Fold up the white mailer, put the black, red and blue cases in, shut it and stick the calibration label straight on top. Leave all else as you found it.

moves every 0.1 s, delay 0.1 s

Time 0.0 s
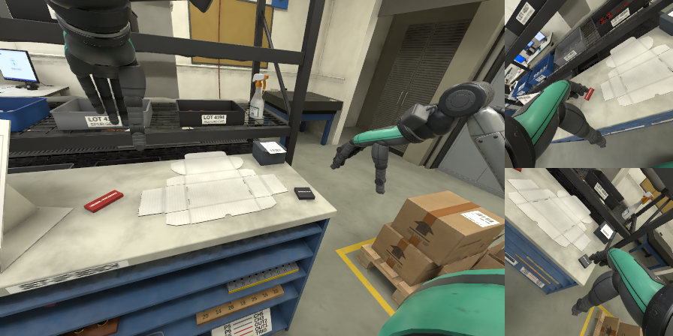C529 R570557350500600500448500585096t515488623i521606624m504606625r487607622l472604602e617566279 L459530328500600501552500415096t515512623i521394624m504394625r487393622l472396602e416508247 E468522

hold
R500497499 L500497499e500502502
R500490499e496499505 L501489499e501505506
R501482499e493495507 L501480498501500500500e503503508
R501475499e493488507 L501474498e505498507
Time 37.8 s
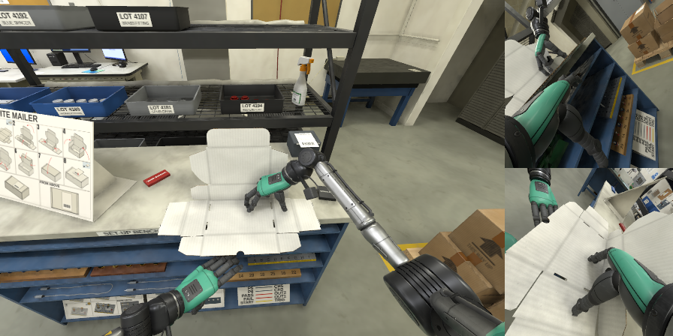C538 R515625355495600504400495502096t515487623i523602626m507606625r490540566l478539560e577595284 L480657308525589538428543446096t515536606i521370607m504370608r487369605l470376585e393587230 E492536

L499494504
L499482504
Rm495508500 L499471504
Rt502506502 L499466505499501500500
L498465509499503501500
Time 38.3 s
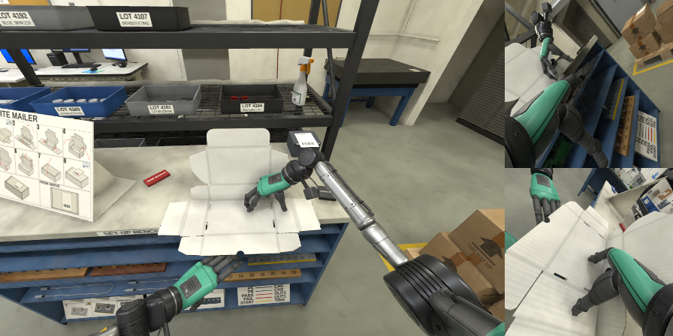C538 R515625355495600504400495502096t515488623i523602626m507606625r490540566l478539560e577595284 L480651308524589538428543446096t515536606i521370607m504370608r487370605l470376585e390584231 E492536

L497466513498505503500
Rm496508500 L496471517495506504500r500497497l500499498
Ri501505498 L495475523492506505500l498495494
Ri501506498 L495478527490505505500r501500500l498493492e498458543
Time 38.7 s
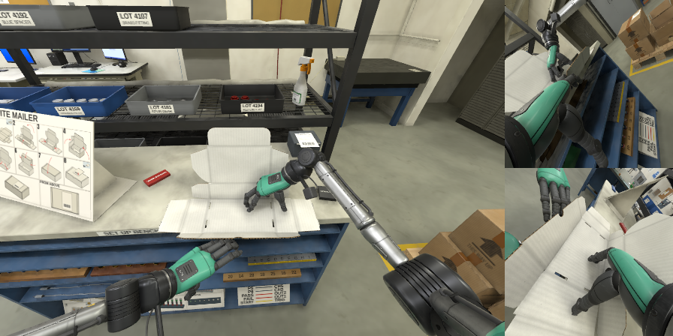C538 R515625355496600504400496502096t515488623i523602626m504608625r490540566l478539560e577594284 L479640310523591534424539447096t515536606i521370607m504370608r487369605l471380589e384571241 E492536

Ri502507498 L495479530488503506500r500501501l497492490e503459542
Rm500504501 L496481529489502506500l497492490
Ri500501500m503503501 L496482526491501505500
Rt501504501i499498501m504502501 L496487523493501504500l498496494
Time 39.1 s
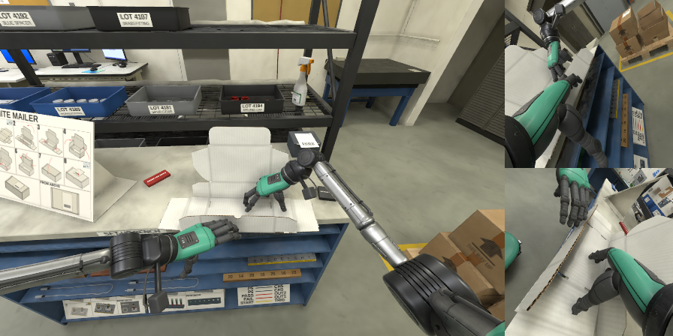C538 R515625355497600504400497503096t515489623i524608623m502610625r490540566l478539560e577594284 L477630319517597519419525447096t515536606i521370607m504370608r487369605l470376585e385556257 E492536

Rm502501501 L497495520493500504500r498498499l499498497
Rm503501501 L497503517494500504500l500501501
Rt501504501m503500501 L497509512495499502500r496496498l501502502
Rm504500501 L496511507r495496498l501502503
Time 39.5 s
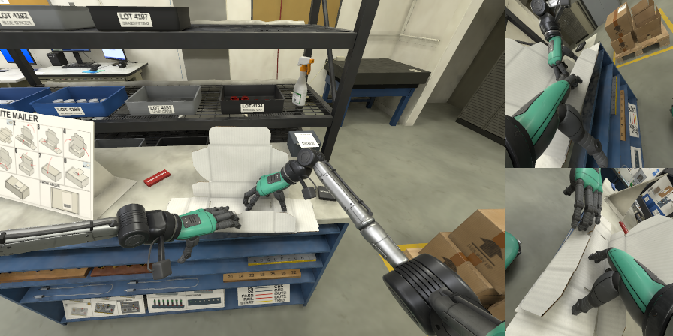C538 R515625355497600504400497503096t516488623i524606624m502610625r490540566l478539560e577594284 L476626325512599511417516447096t515536606i521370607m504370608r491371606l468373580e388547265 E492536

Rt500504501m504499501 L496513504r495497498
Rm505498501 L496514503499499501500r494499499
Rm505498502 L497515503
Rm506498502 L497514504r493504503
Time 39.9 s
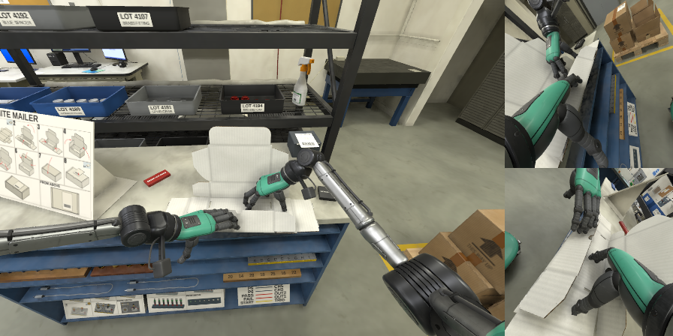C538 R515625356497600504400497503096t516488623i524606624m503609624r490540566l478539560e577594284 L475629326513599510417516447096t515536606i521370607m504370608r491366601l469375583e388548266 E492536

Rm506497502 Lr493505504
Lr492505505
Rm507496503 Lr492507506
Rm507495503 Lm500501501r492508507
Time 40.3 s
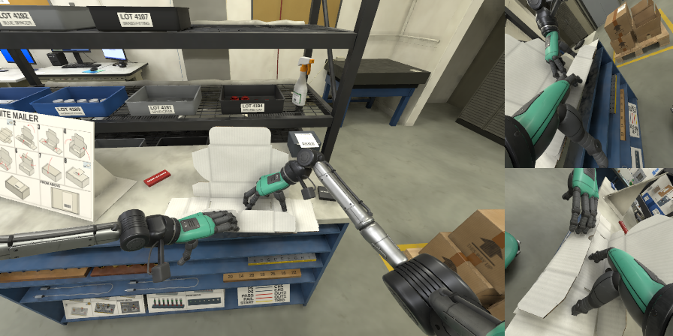C538 R515625356497600504400497504096t516488623i524606624m504609624r490540566l478539560e577595284 L475631325514598512417518447096t515536606i521370607m504369607r490362598l469375583e388549265 E492536

R503522497m508495503 Lr492509508
Rt499505501m508494502 Lm500501501r491510509
Rm508493502 Lm500500501r491512510
Lr491513510
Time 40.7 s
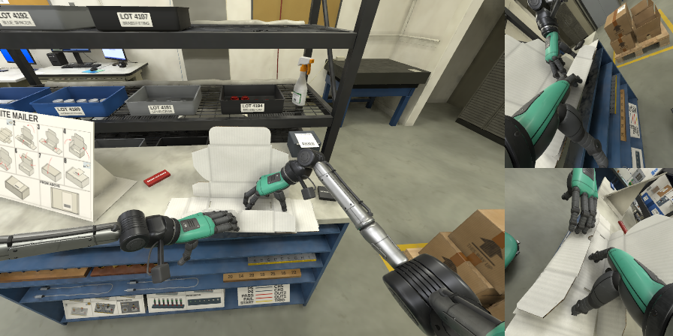C538 R515625356497600504400496504096t516487623i524606624m505609625r490540566l478539560e577595284 L475631325514598513417519448096t515536606i521370607m504370608r489363599l469375583e388549265 E492536

Rm507492503 Lr492515511
Rt499506501 Lr492516512
Rm506491503 Lr492518512
Rt499505501m506490503 Lm500500499r492518512
Rm506489502 Lr492519512
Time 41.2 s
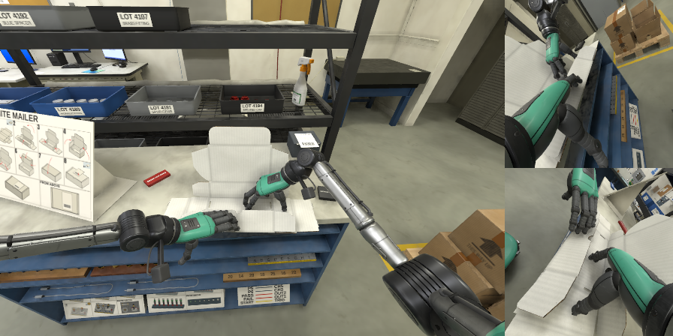C538 R515625356497600504400496504096t515488623i524606624m507610625r490540566l478539560e577595284 L475630325514598513417519448096t515536606i521370607m504370609r488365601l469375583e388549265 E492536

Rm506488502
Rm505487502 Lr493520511
Rm505487503 Lr493520511
Rm504486503 Lr493521512
hold
Rm504485503 Lr493521512
Lr493522512
Rm504484503
Rm503484503 Lr493522511
Rm503483503 Lr493523511
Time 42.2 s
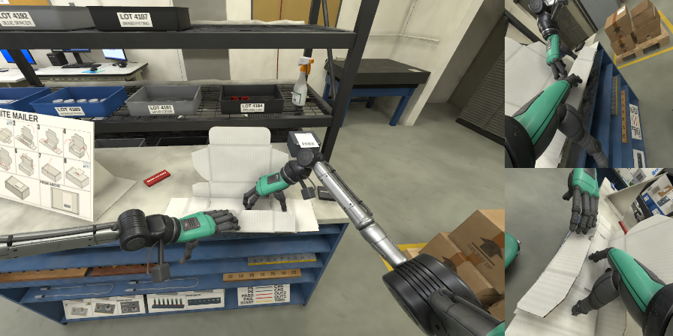C538 R515625356497600504400497504096t515487622i524606624m507609624r490540566l478539560e577595284 L476630326515598514416520449096t515536606i521370607m504370608r487369604l469375583e388549265 E492536

Rt499505501m503483504
hold
Rm503482504 Lr493521511
Rm502482503
Lr493520511
Rm502481503
L495513504
Rm502481503
Rm502480503 Lr493519510
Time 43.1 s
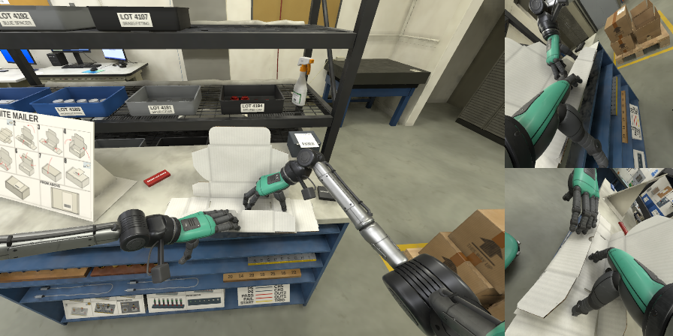C538 R515625356496600504400496503096t515487622i524606624m507608625r490540566l478539560e577595284 L476630326515598514416520449096t515536606i521370607m504370608r487370605l469375583e388549265 E492536

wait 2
Rm502479503
L495511504
L496505505
L498498505r494518510e503492506
Rm502478502 L499493506
L500492504496497502500
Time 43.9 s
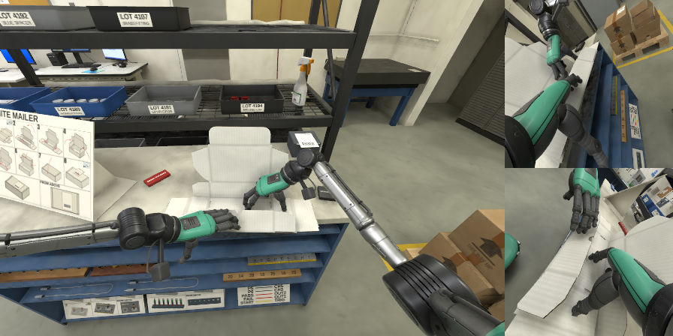C538 R515625355496600504400496503096t515487622i524606624m506608625r490540566l478539560e577595284 L476629325514598513416519448096t515536606i521370607m504370608r487374608l469375583e388548265 E492536

Rt500506501 L501496497500497499500r495504502
L502502489504498497500r496500499
Rm501478502 L502510484506498496500r498496498
L503516483506498496500r496495497
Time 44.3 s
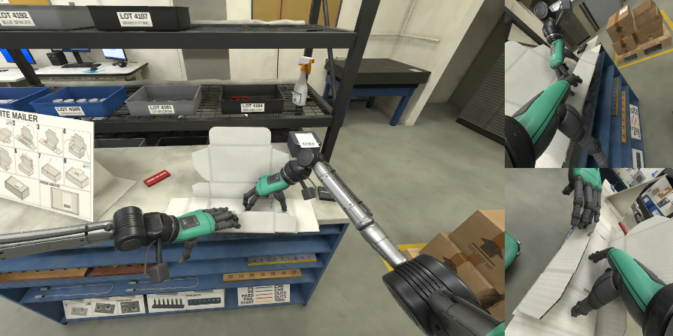C538 R515625355496600504400496503096t516486622i524606624m507607625r490540566l478539560e577595283 L477626323515598515418521447096t515536606i521370607m504370608r482385613l469375583e386549262 E492536

Rt499507501m501478503 L503518483506498496500r497494497
L500514484505499497500r500492496
L494498485504499498500r503492496
Rt498507501 L489483488502497498500r503493496
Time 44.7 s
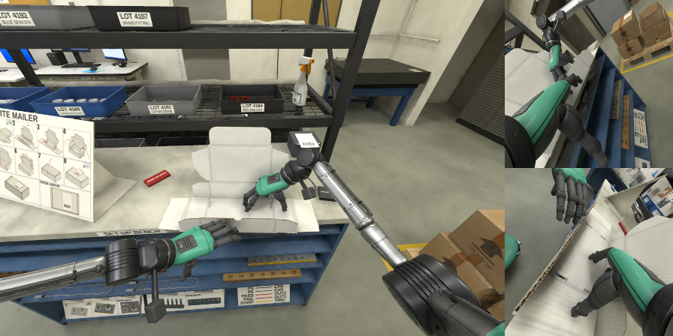C538 R515625355496600504400496503096t516486622i524606624m507607625r490540566l478539560e577595284 L477631315520595524420530448096t515536606i521370607m504370608r481378610l469373581e383559251 E492536

L485473499497490496500r502494496
Rt498507502 L484472510491483494500r504496497
L485476519487478492500
L487480523486476492500
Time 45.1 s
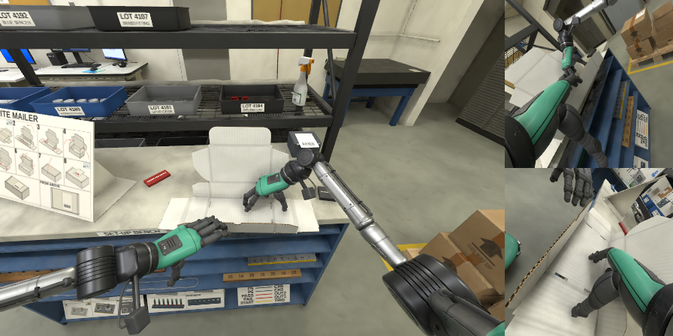C538 R515625355496600504400496503096t515485621i524606624m507607625r490540566l478539560e577595284 L472621313522595524429532437096t515536606i521370607m504370608r485370605l469375583e379556242 E492536

Rm501478503 L488483525486475492500r501500500
Rt498508502 L488483525486475493500
L488483525486475493500
Rm501479503 L488482525486475492500e503496512
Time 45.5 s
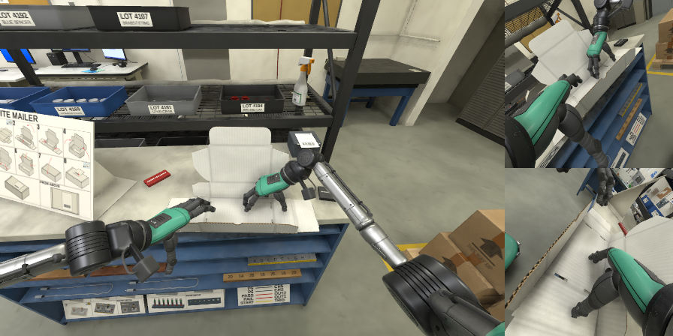C538 R514625355495600504400495503096t515485622i524606624m507606625r490540566l478539560e577595283 L467613321527595514458524412096t515536606i521370607m504370608r487369604l469375583e379555243 E492536

L488483524486476492500e502494512
L488484523487477493500
L490487520489481495500
L493491515492486496500
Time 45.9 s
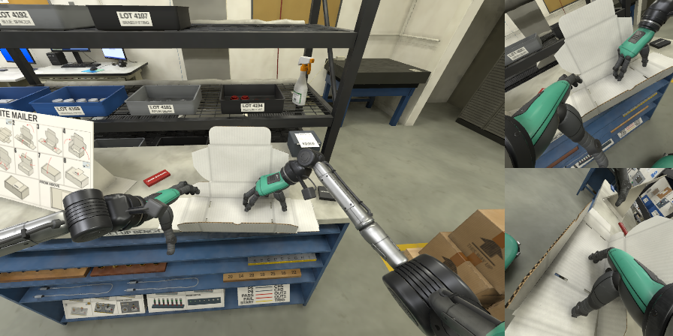C538 R514625355495600504400495503096t515485622i524606624m506606625r490540566l478539560e577595283 L463607328533594506488511401096t515536606i521370607m504370608r487369604l469375583e380553247 E492536

L497496510495492498500
hold
L500501503
hold
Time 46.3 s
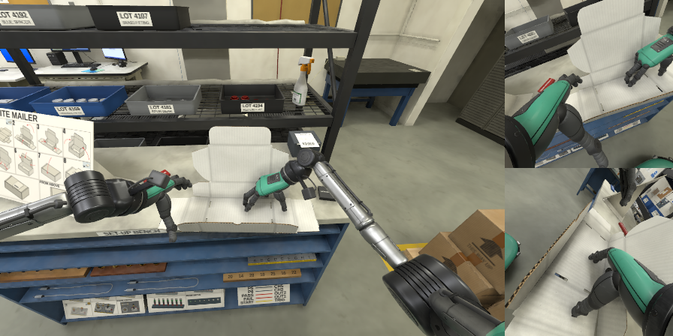C538 R514625355496600504400495503096t515486622i524606624m506607625r490540566l478539560e577595283 L460603333537593503506501400096t515536606i521370607m504370608r487369604l469375583e381553250 E492536

hold
hold
L501501503
L502502503
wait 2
Rm501478502
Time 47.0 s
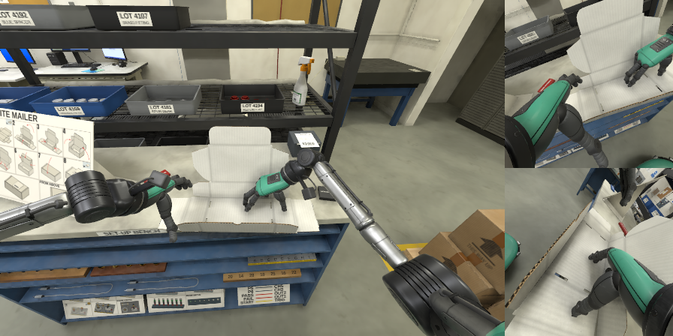C538 R514625355496600504400495503096t515486622i524606624m506607625r490540566l478539560e577595283 L460603333537593503506501400096t515536606i521370607m504370608r487369604l469375583e381553250 E492536

hold
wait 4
L511502503500503504500t500498503i500503503m500503503r500503503l501503503
L522504504501506509500t500492508i500508508m500508508r500508507l502507508
Rt498507501 L533503504501509513500t500489510i500511510m500512510r500512510l502509510
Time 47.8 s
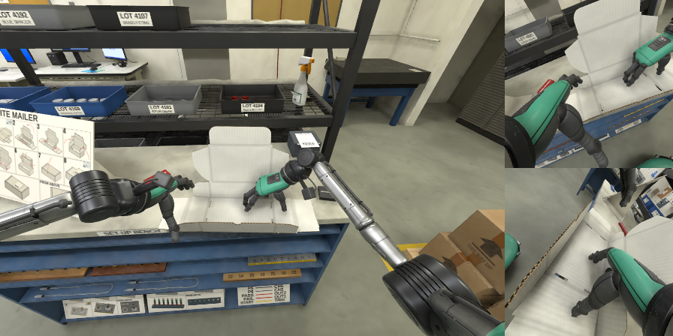C538 R515625355496600504400495503096t515486622i524606624m506606625r490540566l478539560e577595284 L463603333534594503503502400096t515535608i521372609m504371610r487371606l470377586e382553251 E492536

L537502504501510515500t500490507i500513509m500512509r500512509l501508508
L540501504501510516500t500492504i500515509m500513508r500512508l501510508e528502543
L540501504501510516500t500495503i500514508m500512508r500513507l500511508
L537500503501509515500t500496502i500512506m500512505r500512505l500510507
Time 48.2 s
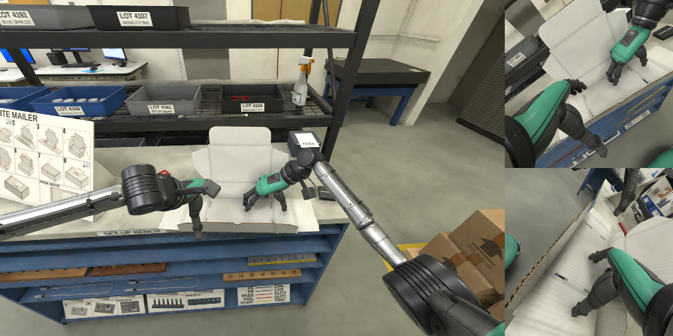C538 R514625355496600504400496503096t515486622i524606624m506607625r490540566l478539560e577595283 L477604333514599501490503401096t515523617i521388621m504387622r487386618l472389597e390556266 E492536

L532501503500508512500t500497502i500513503m500513502r500511503l500510507
Rm500478503 L520501503500505508500t500495503i500511501m500512500r500510501l501508505
Lt500492504i500510500m500512500r500512500
Lt500491504i500511500m500512500r500511500l500505503
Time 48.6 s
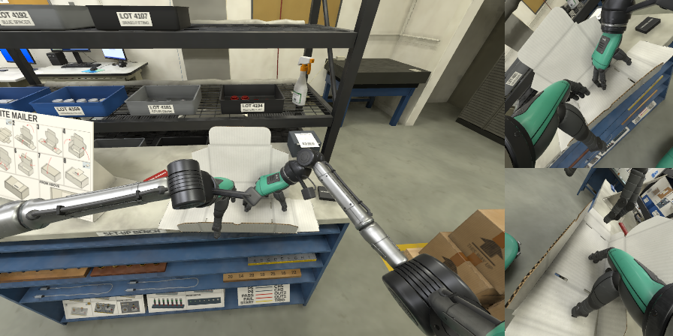C538 R514625355496600504400496503096t515486622i524606624m506607625r490540566l478539560e577595283 L486604333500600501481501402096t515518620i521404626m504401625r487400622l472400605e401555278 E492536

Lt500488503i500511500m500512500r500512500l500508504
Rt498507501 Lt500490502i500511500m500512500r500512500l500509503
Lt500491501i500505500m500506500r500511500l500510502
Rm501478503 L501504503i500505500m500505500r500505500l500504500
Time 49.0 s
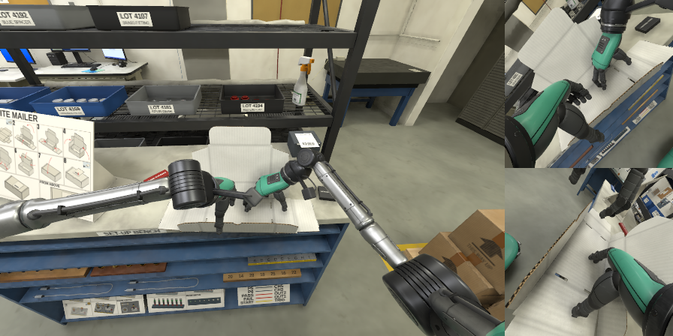C538 R514625355496600504400496503096t515485622i524606624m506607625r490540566l478539560e577595284 L487604333500600501480501402073t515505625i521417626m504417625r487415622l473410609e402555278 E492536

L500511503t500497500i500505500m500505500r500505500l499500499
Rm501477503 L500517504t500497500i500505500m500505500r500505500l499497498
L500520505i500506500m500505500r500505500l499497498
L501520506t500497500i500506500m500505500r500505500l499496498
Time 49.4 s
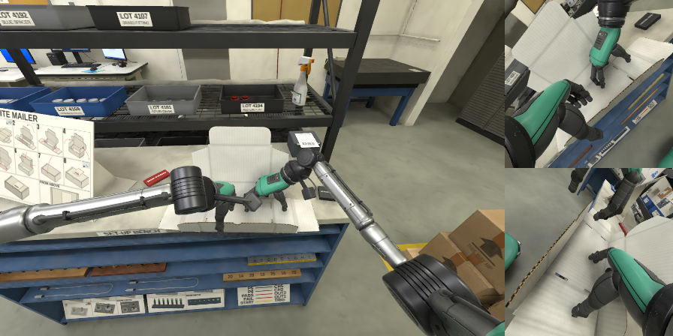C538 R514625355496600504400496503096t515486621i524606624m506607625r490540566l478539560e577595284 L487608333500600501480501402059t515498625i521424626m504424625r488424622l473418611e402557278 E492536

L501521506i500506500m500505500r500505500l499496498e502505500
L501520507t500497500i500506500m500505500r500505500l499492498
L500519507i500506500m500505500r500505500
L500517506t500497500i500506500m500505500r500505500
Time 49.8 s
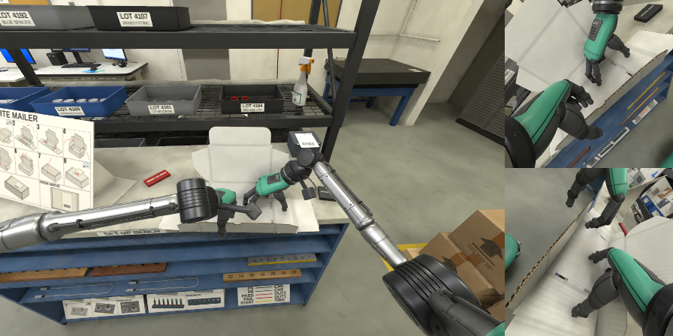C538 R514625355496600504400496503096t515486621i524606624m506607625r490540566l478539560e577595283 L487616335500600501480501402049t515495625i521432626m504431625r488430622l473414610e403559278 E492536

L500510505t500497500i500506500m500505500r500505500
Rm501477502 Lt500496500i500506500m500505500r500505500
Lt500496500i500506500m500505500r500505500
Lt500495500i500507500m500505500r500505500
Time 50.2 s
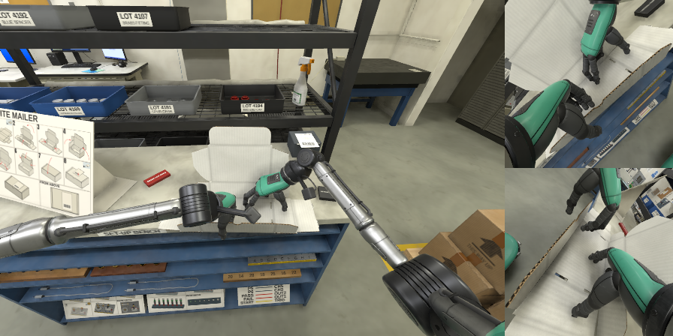C538 R514625355496600504400496503096t515485621i524606624m506607625r490540566l478539560e577595283 L486619336500600501480501402038t515492625i521440626m504437625r488437622l472410609e404561278 E492536

Lt500494500i500507500m500505500r500505500
Lt500493499i500507499m500505500r500506500
Lt500492499m500505500r500506500
Lt500492500m500505500r500506500
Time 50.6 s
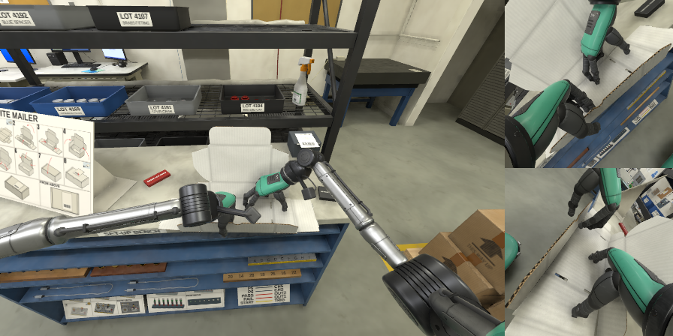C538 R514625355496600504400496503096t515485621i524606624m506606625r490540566l478539560e577595283 L487619336500600501480501402023t515484624i521448626m504443625r488444622l472410609e404561278 E492536

Lt500493500i500501500m500505500r500505500
Lt500494500
Rm502477502 Lt500494500
Lt500494500
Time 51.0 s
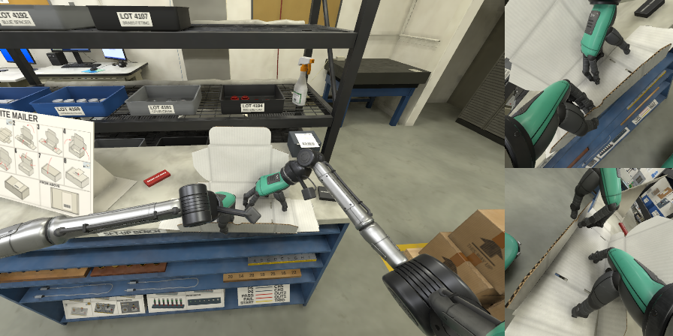C538 R514625355496600504400496503096t515485621i524606624m506606625r490540566l478539560e577595283 L487619336500600501480501402011t515476624i521450625m504449626r488449622l472410609e404561278 E492536

Lt500494500
Lt500494500
Lt500495500
Lt500496499i500502499m500501499r500503500
